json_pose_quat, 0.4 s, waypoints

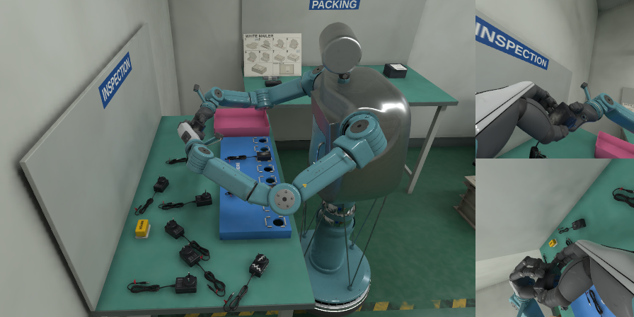R 606 -9 254, -6 97 22, 57 21 -79, 56, tips 14 10 124, 21 81 125, 4 81 126. L 603 10 260, -23 -89 -39, -79 41 -46, 33, tips 15 -23 124, 20 -71 125, 4 -71 125. Base. Camera 489 1033 838, -3 -82 -57, -100 4 0
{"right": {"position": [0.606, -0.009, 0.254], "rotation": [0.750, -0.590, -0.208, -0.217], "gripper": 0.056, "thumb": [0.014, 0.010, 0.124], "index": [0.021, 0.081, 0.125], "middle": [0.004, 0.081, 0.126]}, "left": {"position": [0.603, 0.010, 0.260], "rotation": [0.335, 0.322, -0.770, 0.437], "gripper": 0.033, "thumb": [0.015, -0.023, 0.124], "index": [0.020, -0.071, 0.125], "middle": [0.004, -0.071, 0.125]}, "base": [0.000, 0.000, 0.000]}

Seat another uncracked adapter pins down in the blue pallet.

{"right": {"position": [0.607, -0.023, 0.251], "rotation": [0.748, -0.591, -0.211, -0.216], "gripper": 0.064, "thumb": [0.014, 0.005, 0.124], "index": [0.021, 0.086, 0.125], "middle": [0.004, 0.086, 0.126]}, "left": {"position": [0.603, 0.021, 0.262], "gripper": 0.018, "thumb": [0.017, -0.050, 0.116], "index": [0.020, -0.051, 0.120], "middle": [0.005, -0.060, 0.122]}}
